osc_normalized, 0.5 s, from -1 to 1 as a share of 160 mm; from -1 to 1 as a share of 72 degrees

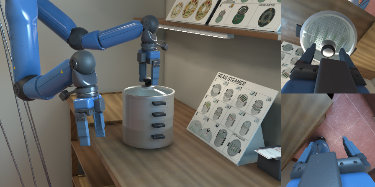R 251 -516 171, 9 -15 -98, -60 -80 7, 94. L 554 -155 260, 0 -1 -100, -21 98 0, 80. Base. Camera 39 -1585 559, 31 92 -23, 95 -32 1

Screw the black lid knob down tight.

[0.000, 0.000, 0.000, 0.000, 0.000, 0.000, -1.00, 0.033, 0.119, 0.264, -0.061, -0.095, 0.000, -0.71, 0.000, 0.000, 0.000]
